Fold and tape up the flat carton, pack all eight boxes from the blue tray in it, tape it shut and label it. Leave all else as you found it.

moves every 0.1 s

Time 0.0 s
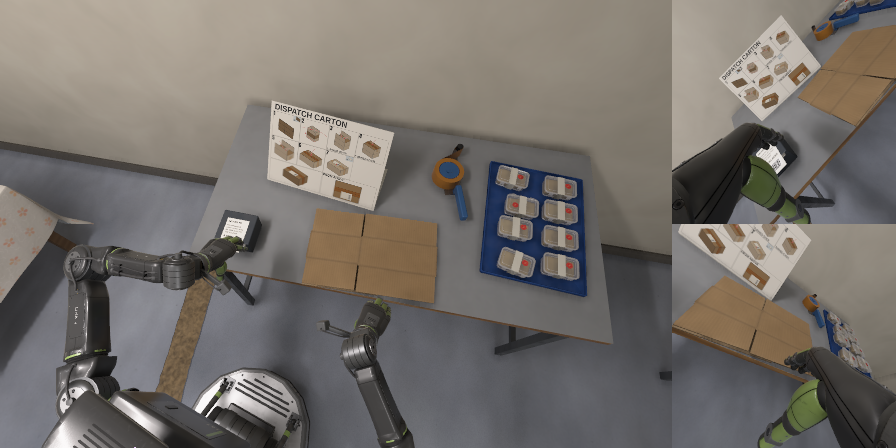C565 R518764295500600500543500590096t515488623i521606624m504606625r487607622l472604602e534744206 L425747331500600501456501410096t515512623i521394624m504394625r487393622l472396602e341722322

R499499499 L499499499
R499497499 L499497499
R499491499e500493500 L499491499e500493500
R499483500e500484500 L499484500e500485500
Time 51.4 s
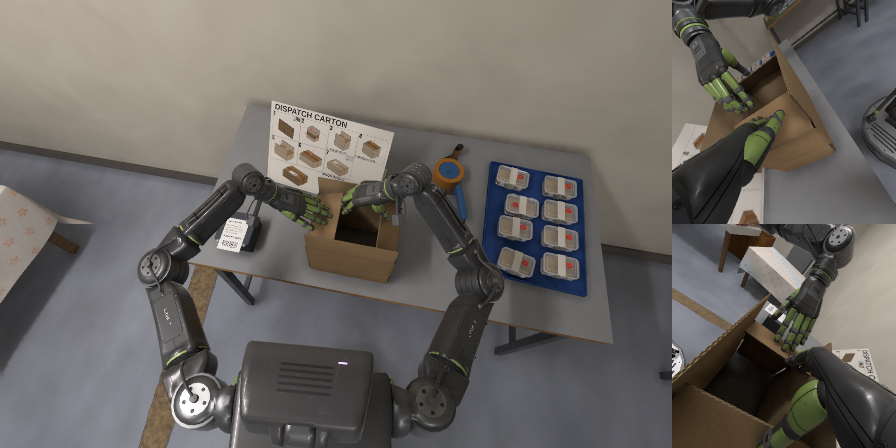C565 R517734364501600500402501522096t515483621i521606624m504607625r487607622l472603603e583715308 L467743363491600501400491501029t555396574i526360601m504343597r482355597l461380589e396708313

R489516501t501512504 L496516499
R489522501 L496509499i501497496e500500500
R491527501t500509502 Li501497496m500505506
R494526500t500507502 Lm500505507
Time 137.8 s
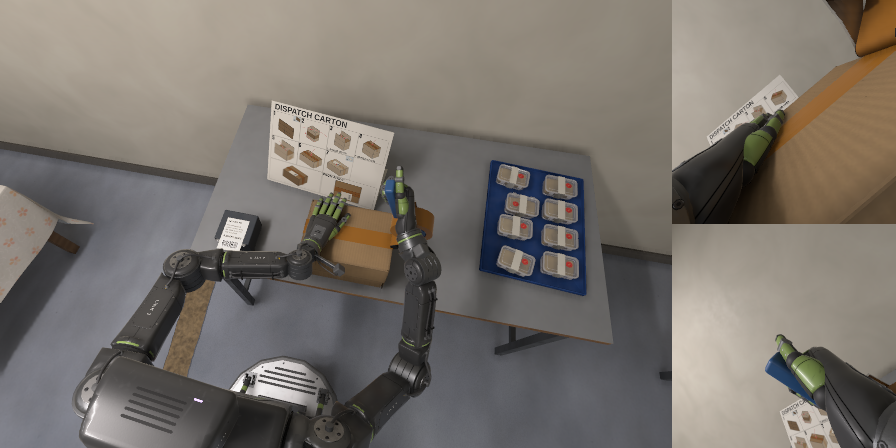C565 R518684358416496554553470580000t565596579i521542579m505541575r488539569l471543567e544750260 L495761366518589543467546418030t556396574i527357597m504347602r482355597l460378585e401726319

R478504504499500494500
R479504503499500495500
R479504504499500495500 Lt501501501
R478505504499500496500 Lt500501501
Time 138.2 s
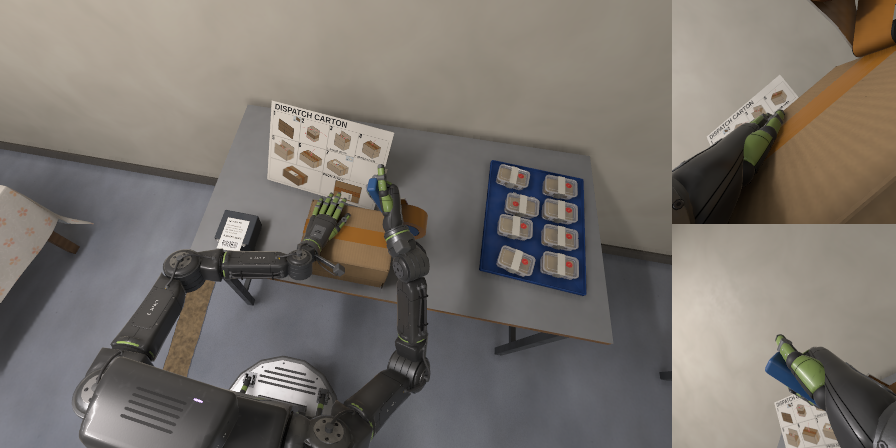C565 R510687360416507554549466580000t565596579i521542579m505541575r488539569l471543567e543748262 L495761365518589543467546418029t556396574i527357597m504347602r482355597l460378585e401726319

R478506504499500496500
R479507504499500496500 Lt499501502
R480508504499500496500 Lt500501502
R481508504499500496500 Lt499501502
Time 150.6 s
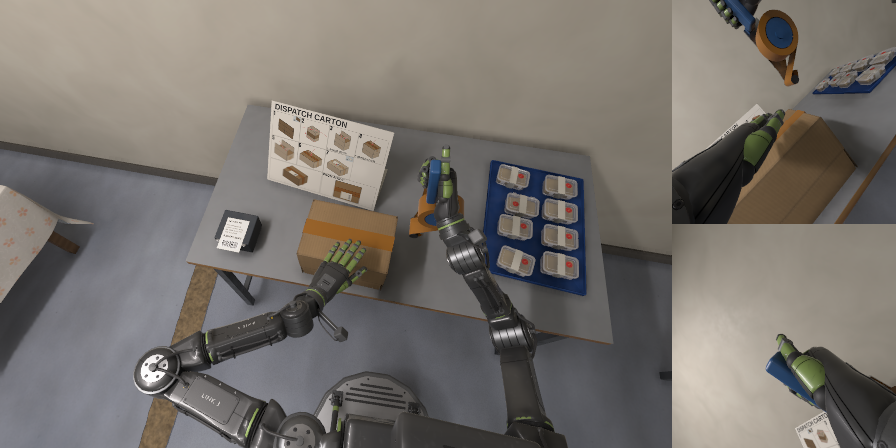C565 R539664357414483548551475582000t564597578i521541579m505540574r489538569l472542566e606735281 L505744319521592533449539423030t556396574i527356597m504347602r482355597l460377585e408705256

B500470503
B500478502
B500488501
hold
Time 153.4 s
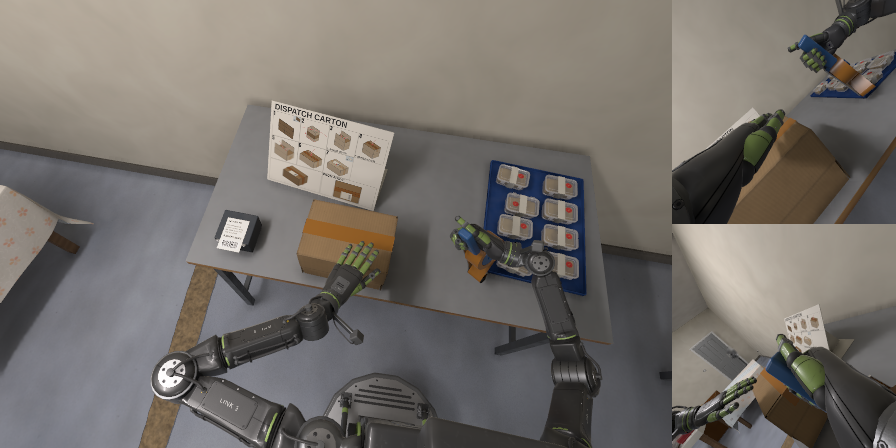C565 R571727335406516469468496595000t565597578i521541579m505540574r489538569l472542566e645746258 L512744318521592533450540423030t556396574i527356597m504347602r482355597l460377585e418705254

R496538491500491495500
R489530487499486491500
R484523483498481487500
R483517480497479486500
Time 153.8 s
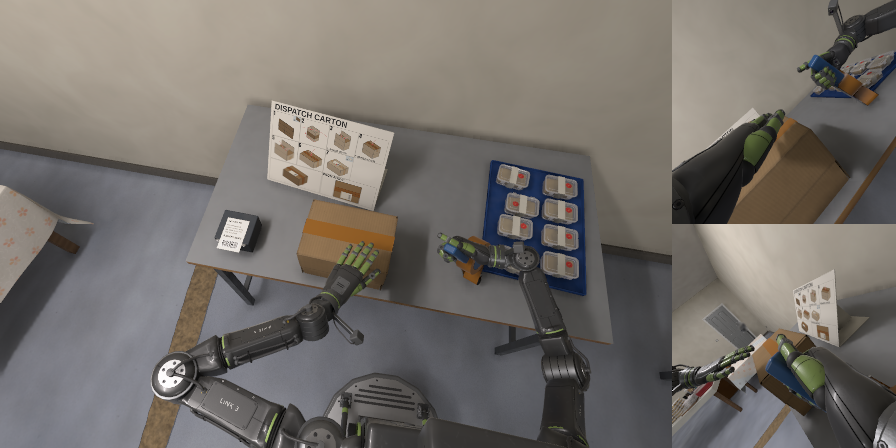C565 R566740328418525448447504585000t565597578i521541579m505540574r489538569l472542566e641747260 L512744318521592533450540423030t556396574i527356597m504347602r482355597l460377585e418705254

R486517478498479485500
R489518476499478485500
R491518475499478485500
R494518474499479485500
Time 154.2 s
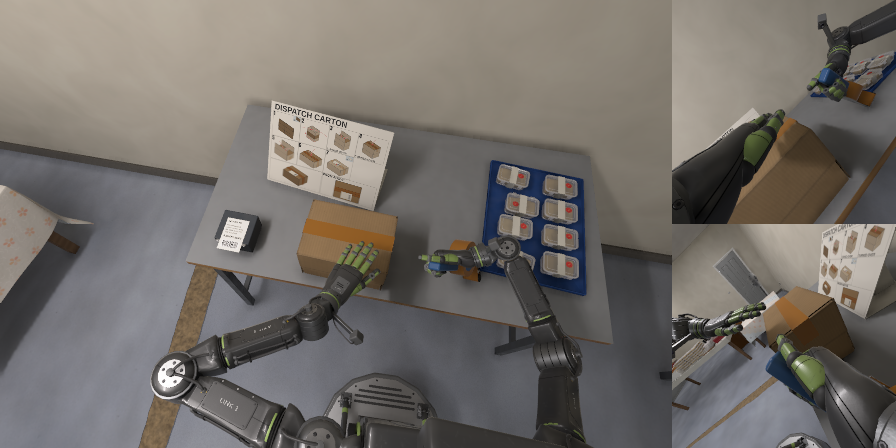C565 R562749317445536424425519563000t565597578i521541579m505540574r489538569l472542566e635742268 L512744318521592533450540423030t556396574i527356597m504347602r482355597l460377585e418705254

R496518473500479485500e491487513
R500519472501479485500e493488511
R504520472502478485500e492491509
R507521472502479485500e494493506
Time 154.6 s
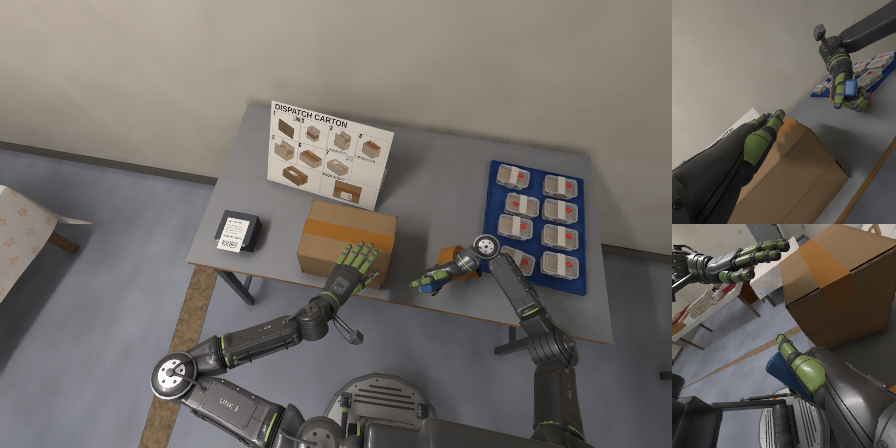C565 R564759305480543412415536537000t565597578i521541579m505540574r489538569l472542566e632739272 L512744318521592533450540423030t556396574i527356597m504347602r482355597l460377585e418705254

R510521472502479486500e495495505
R514521473503479486500e497495504
R517522474504479486500l500500498e502490504
R520522475503479487500e505485505
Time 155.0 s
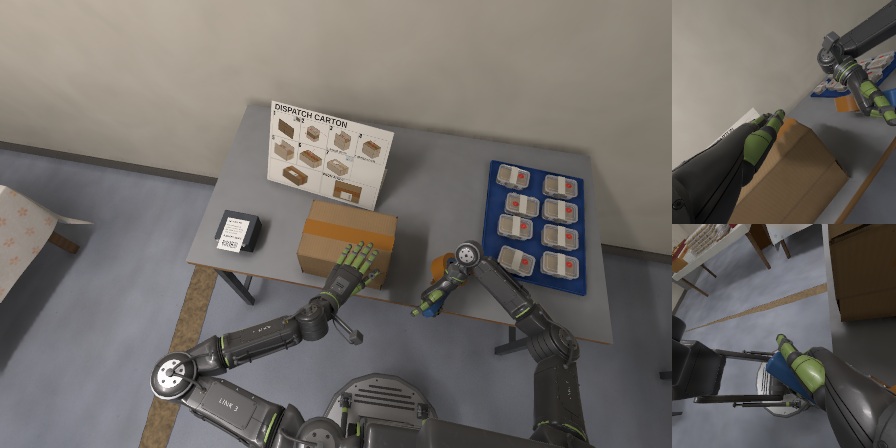C565 R571769293518547413417554512000t564597578i521541579m505540574r489538569l472542566e631736274 L512744318521592533450540423030t556396574i527356597m504347602r482355597l460377585e418705254

R522523476503479487500e506483505
R525523479504480487500e506482505
R527523482505481487500r500501495e505483504
R527522485505481487500e502485504
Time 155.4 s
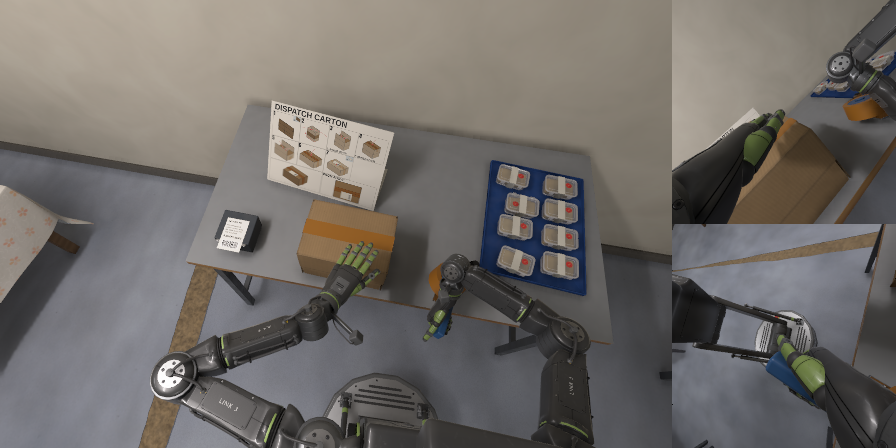C565 R584779285552544427430571493000t564597578i521541579m505540574r489538569l472542566e633728277 L512744318521592533450540423030t556396574i527356597m504347602r482355597l460377585e418705254

R524520487505481488500e499486505
R522517490504485491500e502491502
R519514493504490495500
R518512496504493496500
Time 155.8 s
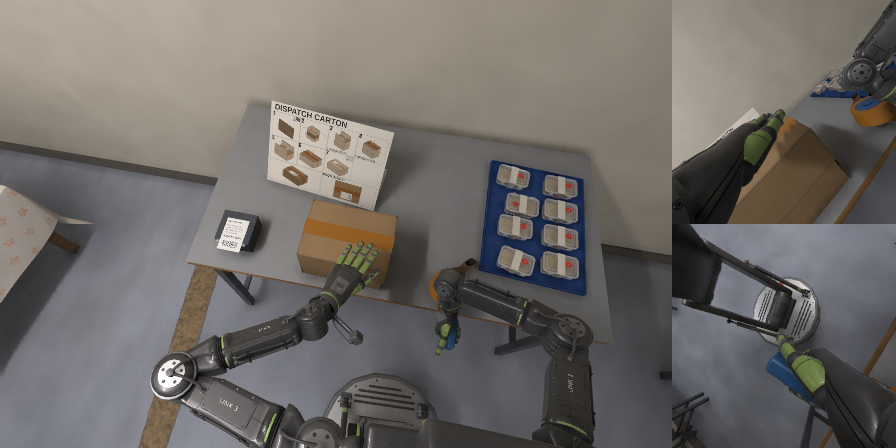C565 R594786282571540442443581485000t564597578i521541579m505540574r489538569l472541566e634724278 L512744318521592533450540423030t556396574i527356597m504347602r482355597l460377585e418705254

R517511497503494496500
R516511498503494498500
R515511498503493498500
R514510498502493498500
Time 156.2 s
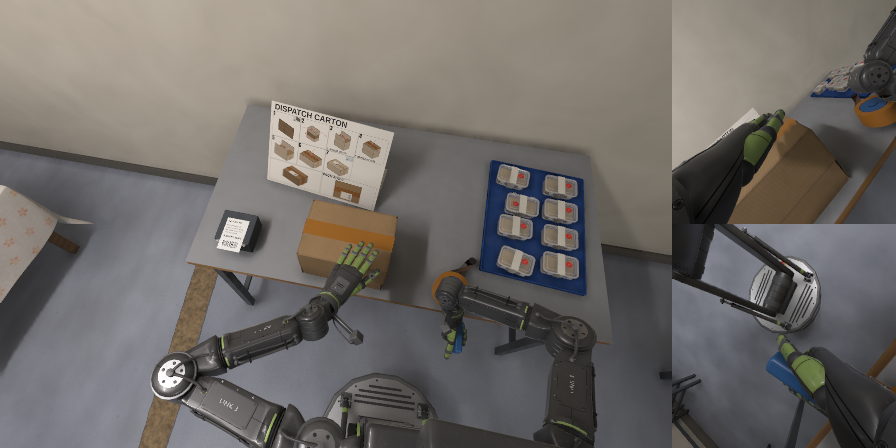C565 R601791282579538453450585485000t564597578i521541579m505540574r489538569l472541566e635725277 L512744318521592533450540423030t556396574i527356597m504347602r482355597l460377585e418705254

R513510498501494497500
R514510498502494497500
R514510498502493496500r500501496
R509506498i500504506m500504506r500504507l500501504
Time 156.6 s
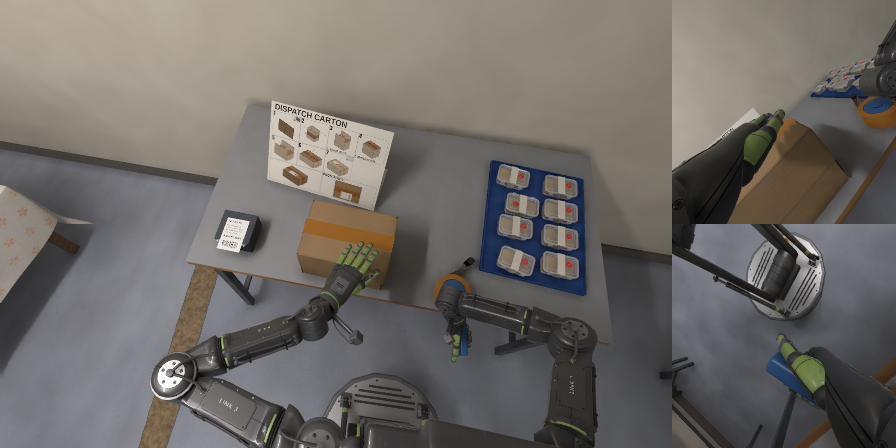C565 R606795282586536463457589486000t564597578i521541579m505540574r489538569l472541566e636725276 L512744318521592533450540423030t556396574i527356597m504347602r482355597l460377585e418705254

R504504498499499499500i501520519m500522528r499518524l499513518
Ri502531523m500541535r498535534l497522522
Ri502532516m500535526l497522517
Ri501519508m500520510
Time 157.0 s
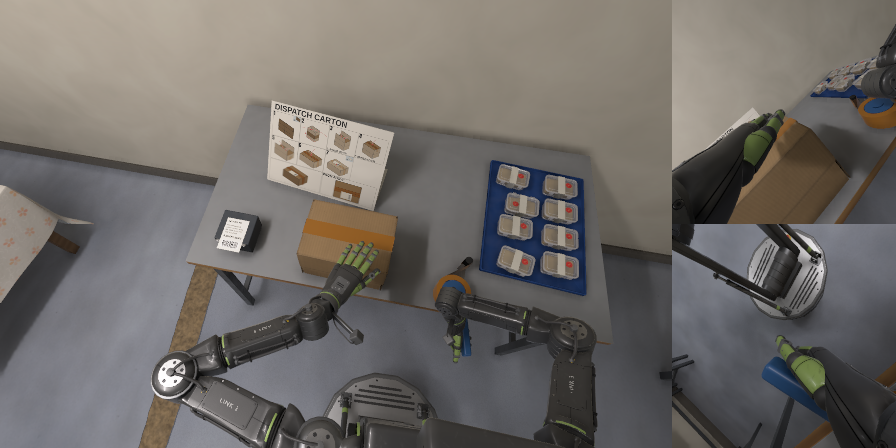C565 R606796282586535462457589485000t564596580i523574603m505577609r487570603l469563589e636726276 L512744318521592533450539423030t556396574i527356597m504347602r482355597l460377585e418705254

Ri500511503m500510502r500511504l499508503
Rm500506501
R501499499
hold
hold
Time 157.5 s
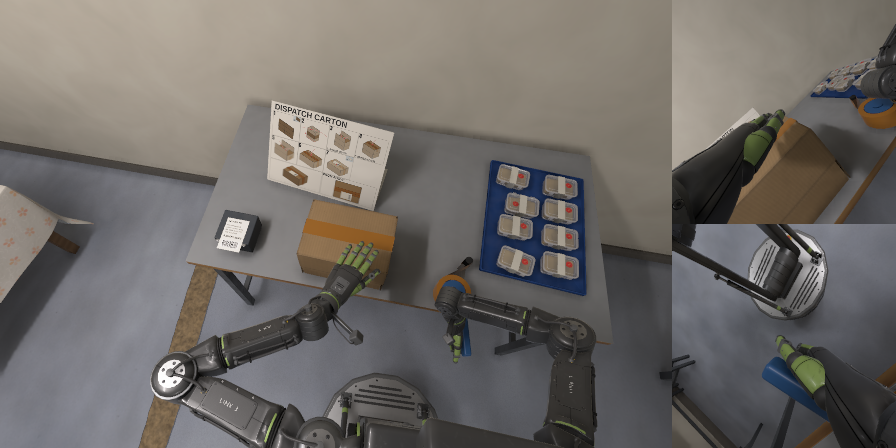C565 R606796282586535462457589485000t564596580i523581605m505584611r487578606l468568591e636726276 L512744318521592533450540423030t556396574i527356597m504347602r482355597l460377585e418705254

hold
hold
R502500499
R503500499
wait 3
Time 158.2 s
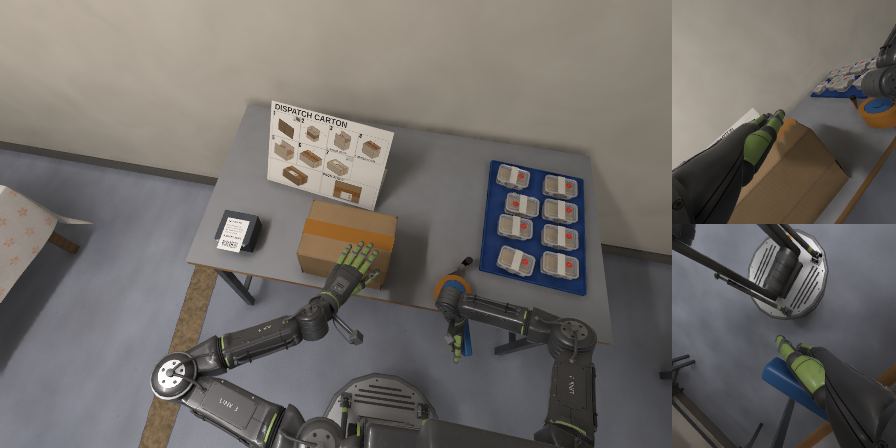C565 R607796282586535462457589485000t564596580i523581605m505584611r487578606l468568591e637726276 L512744318521592533450540423030t556396574i527356597m504347602r482355597l460377585e418705254

R493500494 L497495501501498500500
R484500490 L493492503501496500500
R474499491 L491490503501496500500
R467495495e476502510 L490490503501496499500
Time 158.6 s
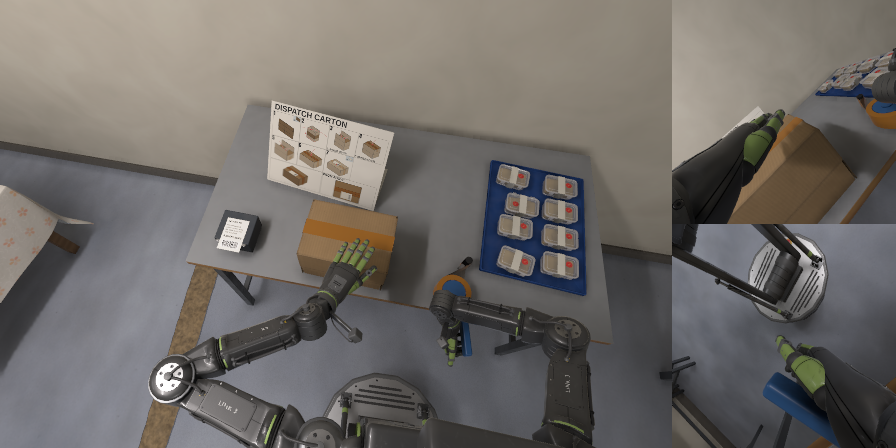C565 R600796279586535462457589485000t564596580i523581605m505584611r487578606l468568591e633728277 L509741320520591535453541421030t556396574i527356597m504347602r482355597l460377585e417704253

R470479499e478486514 L490491504501495499500
R478461502e486469515 L491491504501495500500
R489448502500500501500e495455513 L492490503502496500500
R498441501e502445509 L492490503502496500500
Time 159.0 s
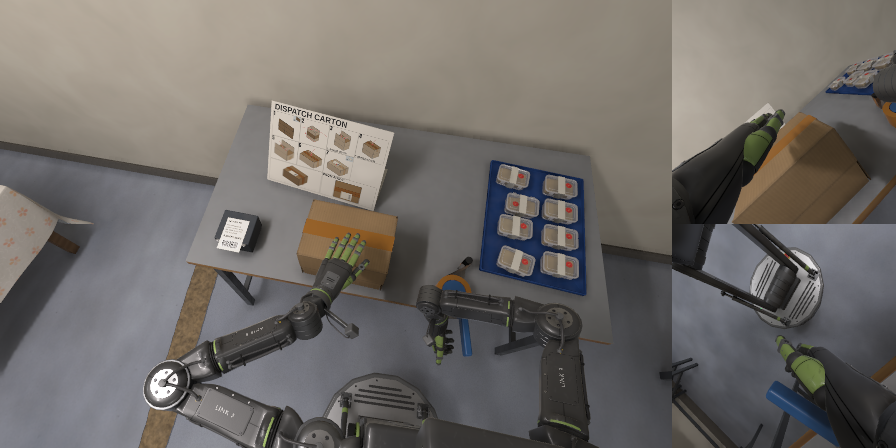C565 R590782280586535463457589484000t564596580i523581605m505584611r487578606l468568591e626716283 L505738322519591538459542419030t556396574i527356597m504347602r482355597l460377585e416703250

R505442503504503502500e513449501 L491490503502495500500
R510449506509507504500e523459492 L491491503501495500500
R518459511516513508500e537465482 L492491504501496500500
R525468515522518511500e550472471 L492491504501496500500
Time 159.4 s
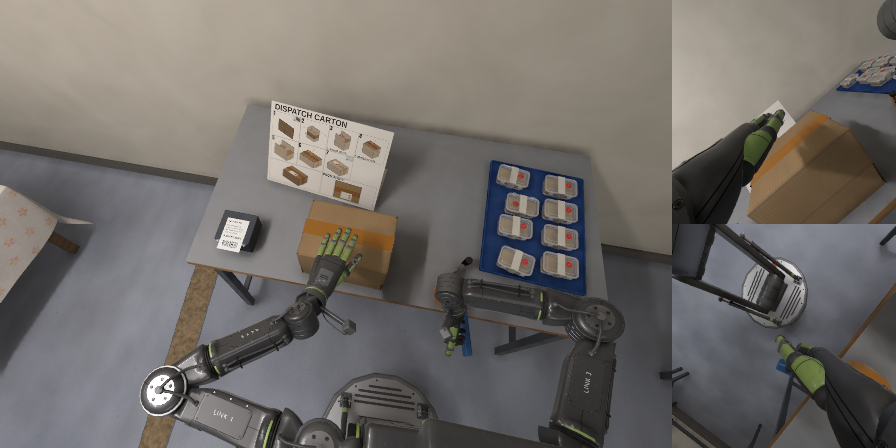C565 R594760283579546460450587502000t564596580i523581605m505584611r487578606l468568591e637697280 L500734324516590541465544417030t556396574i527356597m504347602r482355597l460377585e416703248

R529472516526520512500 L492490504501495500500
R529473516527520513500 L491490503502495500500
R528473515527520513500e549495452 L490491503502496499500
R528473514527520512500 L490490503501496499500
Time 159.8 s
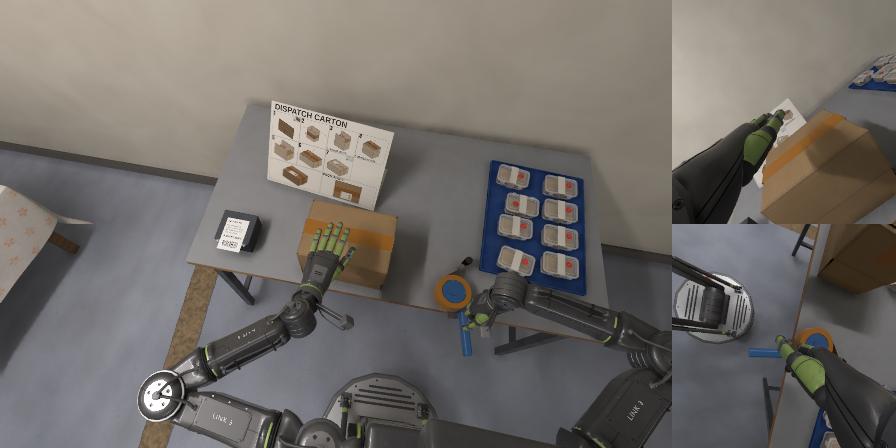C565 R605750290555576464443565550000t564596580i523581605m505584611r487578606l468568591e660690261 L496730326514589544471546416030t556396574i527356597m504347602r482355597l460377585e415702246

R529474514527520512500 L491490504501495500500
R529474514527520513500 L490491505501495500500
R529475514527520513500 L491491504501496500500
R528475513527520512500 L491491503502496500500
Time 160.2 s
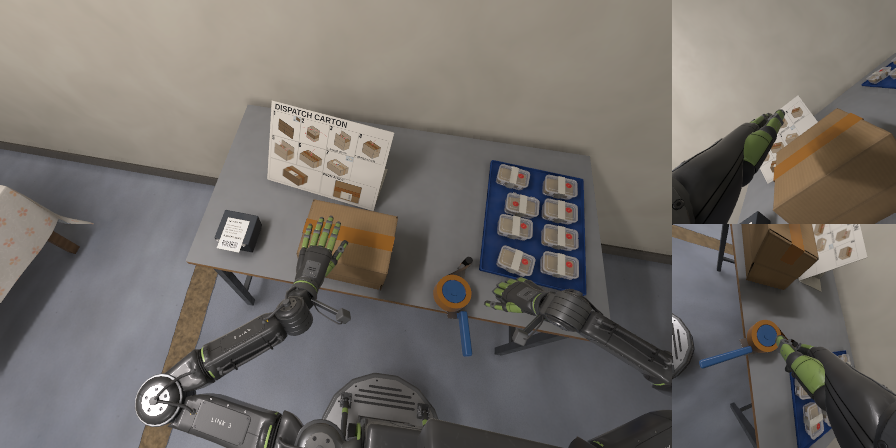C565 R616739298530594487455527585000t564596580i523581605m505584611r487578606l468568591e674692237 L492727328512588546477547415030t556396574i527356597m504347602r482355597l460377585e415701245

R527476512526520512500 L490491503502495500500
R527477512526519512500 L490491504501495500500
R527477513527519512500 L490490504501496499500
R526477512527520513500 L490490504501496499500
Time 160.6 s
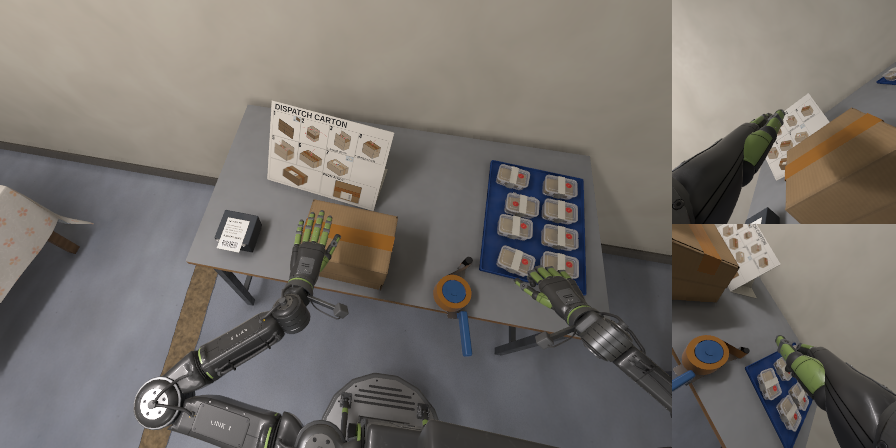C565 R628729305513597520482483597000t564596580i523581605m505584611r487578606l468568591e679697217 L487723330509587548483549415030t556396574i527356597m504347602r482355597l460377585e414701244

R525477512527520513500 L490491504501495500500
R524479512525518512500 L491492504501496500500
R515487507516511507500 L495494503501498500500
R504496502506504502500
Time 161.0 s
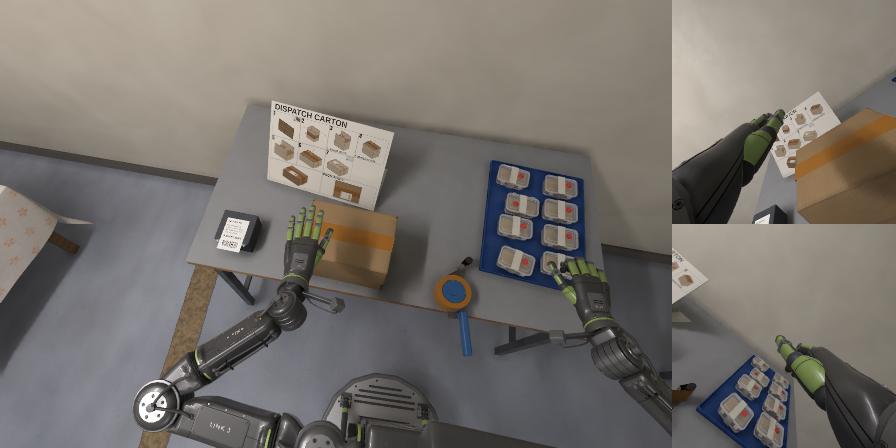C565 R637721310506587549511451586000t564596580i523581605m505584611r487578606l468568591e679700206 L484720332507586550488550414030t556396574i527356597m504347602r482355597l460377585e414701243

hold
hold
L500500499
hold
hold
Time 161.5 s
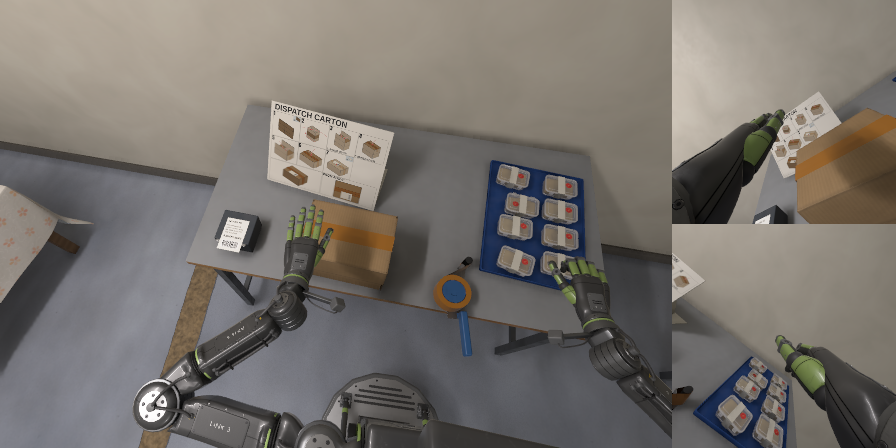C565 R637721311507587549511450586000t564596580i523581605m505584611r487578606l468568591e679700206 L484720332507586550488550415030t556396574i527356597m504347602r482355597l460377585e414701244

L501500500
hold
hold
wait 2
Lt510507504i499505505m500502502r500501501
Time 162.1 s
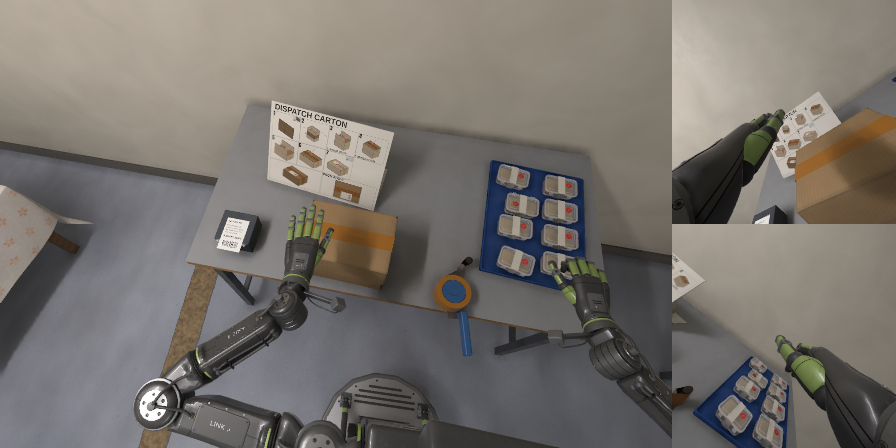C565 R637721311507587549511450586000t564596580i523581605m505584611r487578606l468568591e679700206 L484720333507586550488550414030t556397574i527357597m504347602r482355597l460377585e414701244

Lt522532521i497516516m500512511r501506506l501501501
Lt514562538i496526521m500529519r503513512l504505507
Lt479585545i496526518m500535518r504523517l508512513
Lt441586530i497523513m500532512r504529517l509514513
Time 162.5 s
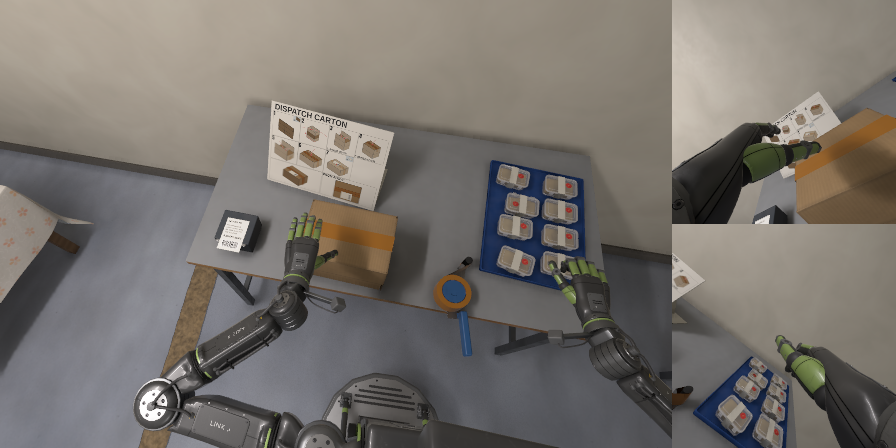C565 R637721311507587549511450586000t564596580i523581605m505584611r487578606l468568591e679700206 L484720333507586550488550415072t562469620i522384620m504380622r486374613l466386595e414701244

Lt450556512m500519505l507509508
Lt467529499r501514506
Lt487510497l502504503
hold
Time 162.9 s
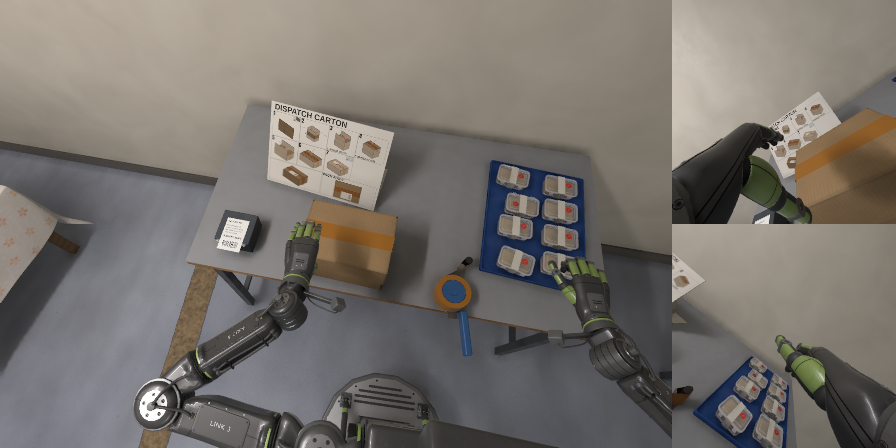C565 R637721311507587549511450586000t564596580i523581605m505584611r487578606l468568591e679700206 L484720333507586550488550414096t517511623i521394624m504393626r487393622l471395602e414701244

hold
Rt507491506i500502506m500501501
Rt512464523i499510516m500504505r500504505l500502503
Rt496434539i499522517m499514511r500513511l501511511
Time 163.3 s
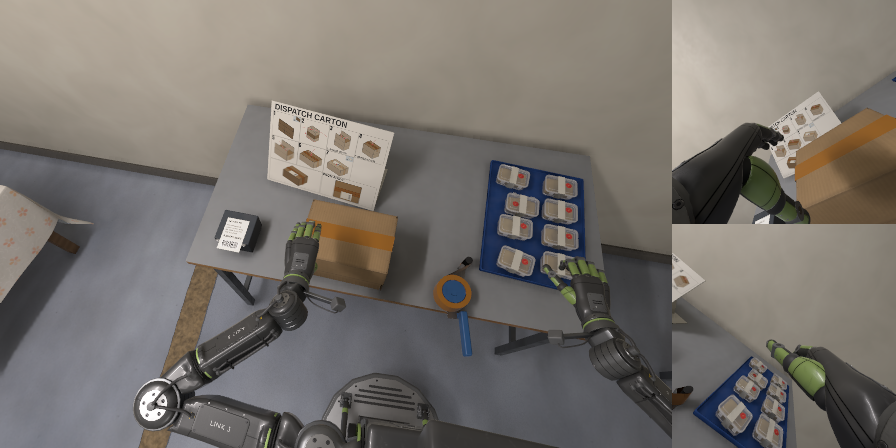C565 R637721311507587549511450586000t574575595i522589618m505587615r487581609l468570593e679700206 L484720333507586550488550414096t515512623i521394624m504393626r487393622l472395602e414701244

Rt459413537i498522510m499516511r500522514l503524514
Rt446427522i499511504m499515508r501519510l503531506
Rt458459505i499502501r501515504l503522500
Rt481480497i500499501m500504502l502508498
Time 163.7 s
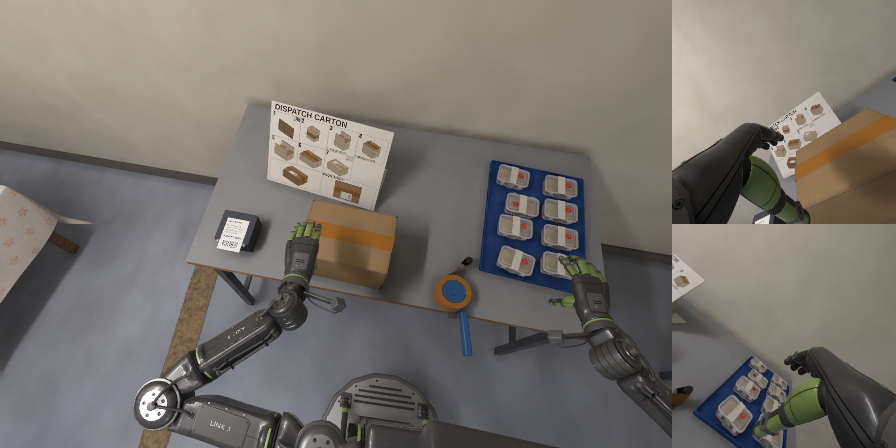C565 R637721311507587549511450586096t523494625i521605624m504605625r488605622l471603603e679700206 L484720333507586550488550415096t515512623i521394624m504393626r487393622l472395602e414701244

Rt489492497r500503500
Rm500501500l501501500
Rl500501500
Rt499499500l500501500 B503505499
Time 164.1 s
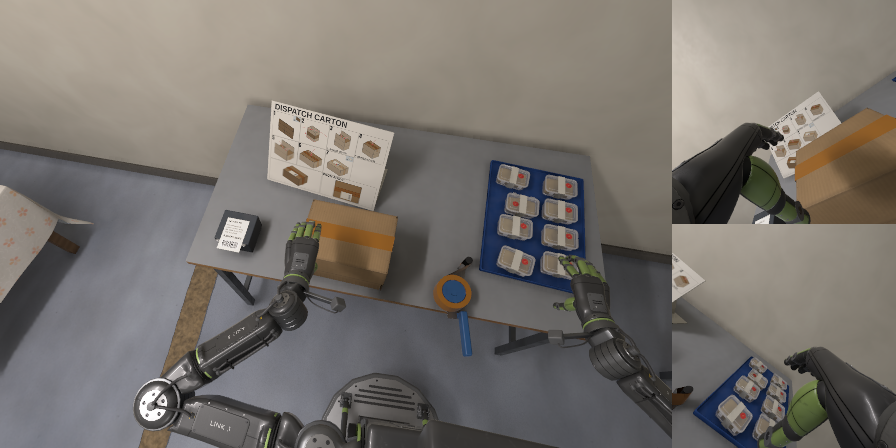C565 R637721311507587549511450586096t515488623i521605624m504606625r488607622l472603603e679700206 L484720333507586550488550415096t515512623i521394624m504393626r487393622l472395602e414701244

Rl500501499 B509515498
B516525496
B522534495
R495499505 B526542494
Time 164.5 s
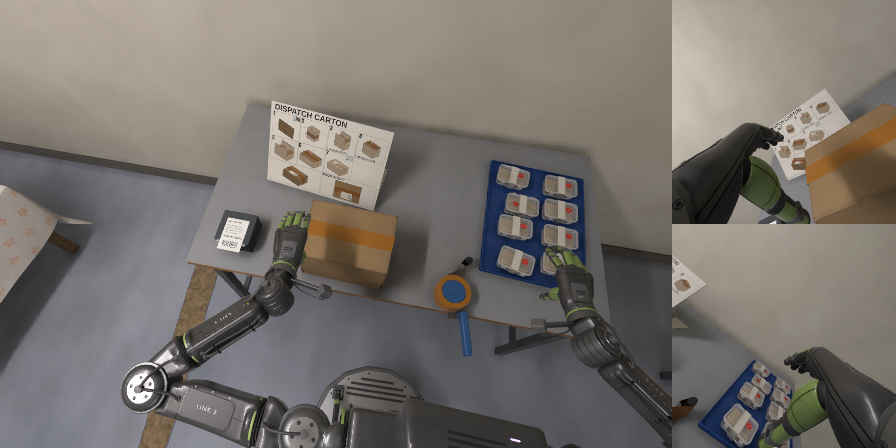C565 R627721318507587549512450586096t515487623i521605624m504606625r488607622l473601604e670700212 L475720342507586550487551415096t515512623i521394624m504393626r487393622l472395602e406701252

B530549493
B533553493
B534555492
L500499500 B534554492
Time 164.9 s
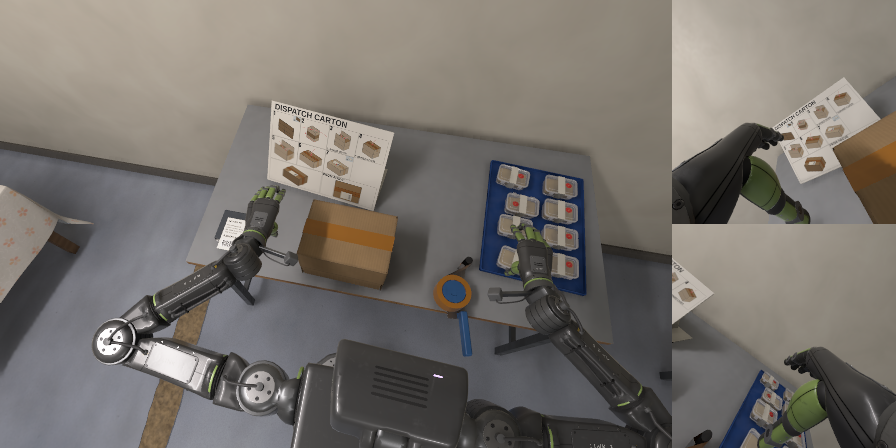C565 R609721334509587549514450586096t515488623i521605624m504606625r488607622l473601604e650700226 L457720361509586550485550415096t515512623i521394624m504393626r487393622l472395602e387701272

B533552492
B531549493
B527543494
B523536495
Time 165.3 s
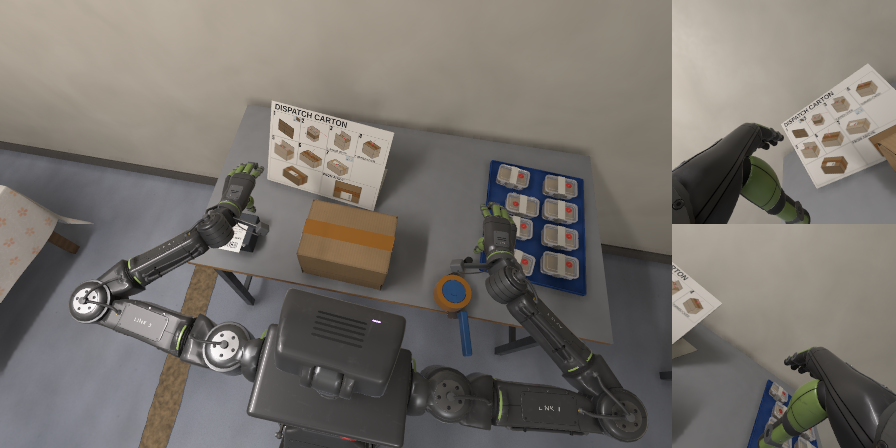C565 R592721349510587549516450585096t515488623i521605624m504606625r488607622l473601604e631700240 L441721379510587549483550415096t515512623i521394624m504393626r487393622l472395602e369701292

B517527496
B510517497
B504507499
hold
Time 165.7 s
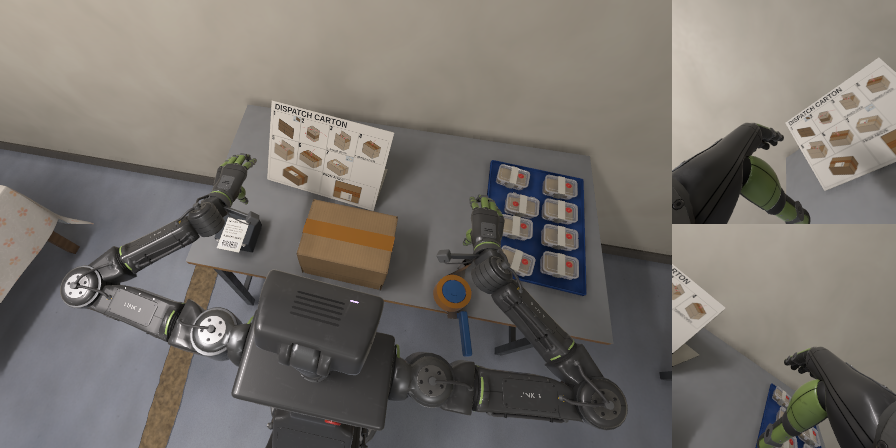C565 R588721352510587549516450585096t515488623i521605624m504606625r488607622l473601604e624701244 L437720384510586549482550415096t515512623i521394624m504393626r487393622l472395602e362701300

hold
hold
hold
hold
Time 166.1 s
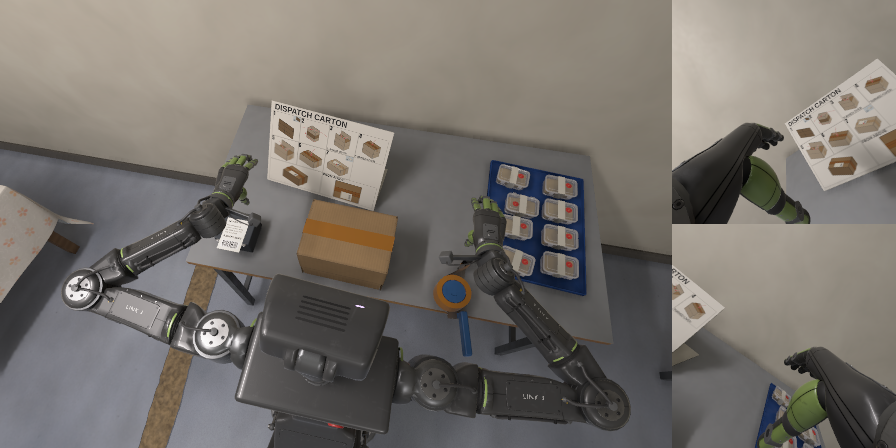C565 R588721352510587549516450585096t515488623i521605624m504606625r488607622l473601604e624700245 L437720384510586549482550415096t515512623i521394624m504393626r487393622l472395602e362701299

hold
hold
hold
hold
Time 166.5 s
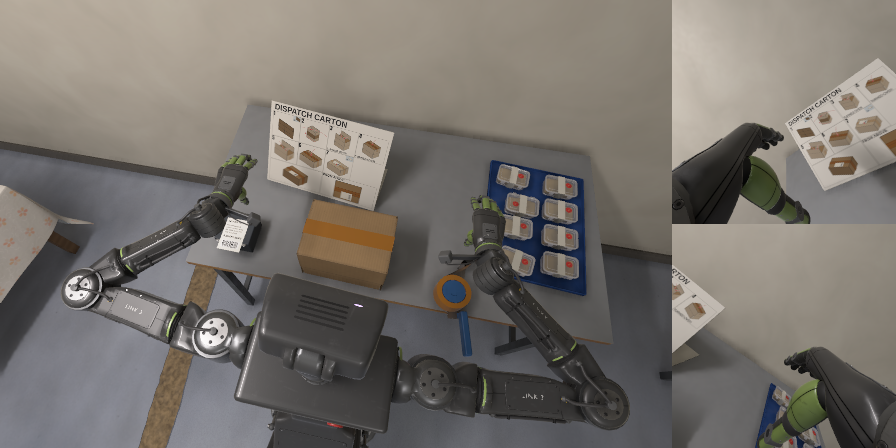C565 R588721352510587549516450585096t515488623i521605624m504606625r488607622l473601604e624700245 L437720384510586549482550415096t515512623i521394624m504393626r487393622l472395602e362701299

hold
hold
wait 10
Re500500499 Le500505501
hold
